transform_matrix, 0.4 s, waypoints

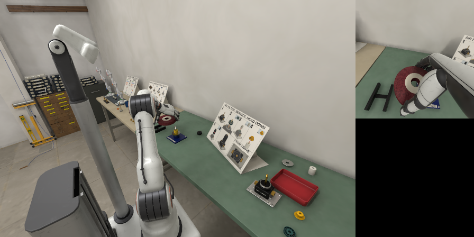R 442 669 145, 5 39 -92, 99 -13 0, 136, tips 21 -16 174, 31 151 176, 5 149 178, -18 144 173, -39 143 148. Base. Camera -22 -403 715, 42 79 -44, 86 -51 -10
matrix: 0.117 0.992 0.045 0.442 0.912 -0.125 0.390 0.669 0.392 -0.004 -0.920 0.145; gripper: 0.136; thumb: 0.021 -0.016 0.174; index: 0.031 0.151 0.176; middle: 0.005 0.149 0.178; ring: -0.018 0.144 0.173; little: -0.039 0.143 0.148
base: 0.000 0.000 0.000

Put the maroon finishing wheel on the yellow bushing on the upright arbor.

matrix: 0.182 0.981 0.072 0.461 0.907 -0.195 0.373 0.587 0.380 -0.003 -0.925 0.141; gripper: 0.129; thumb: 0.018 0.018 0.179; index: 0.029 0.125 0.182; middle: 0.006 0.132 0.179; ring: -0.018 0.138 0.174; little: -0.039 0.142 0.148
